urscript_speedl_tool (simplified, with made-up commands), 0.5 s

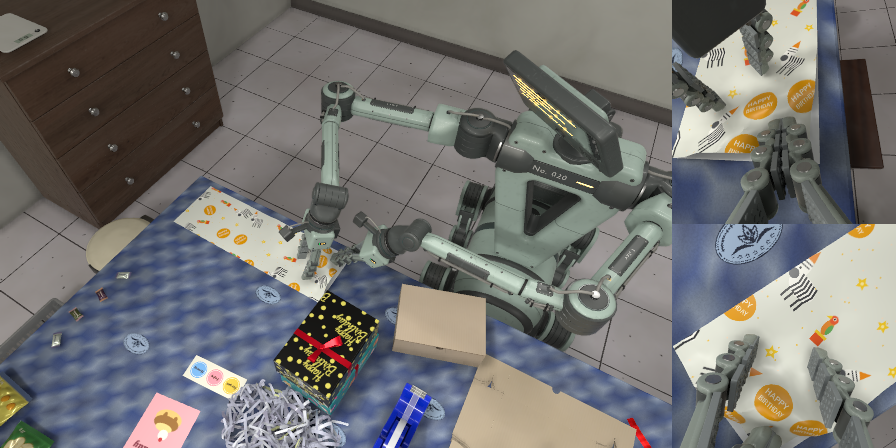R -70 950 605, -25 97 -6, -24 0 97, 50. L 12 951 620, -66 72 23, 33 0 94, 0. Camera 972, 0 79 61, 100 -1 0

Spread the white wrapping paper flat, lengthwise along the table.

right: speedl(in_tool([0.000, 0.000, 0.000, 0.00, 0.00, 0.00]), a=5)
right: rq_move(145)
left: speedl(in_tool([0.005, -0.005, 0.005, 0.00, 0.00, 0.00]), a=5)
left: rq_move(254)
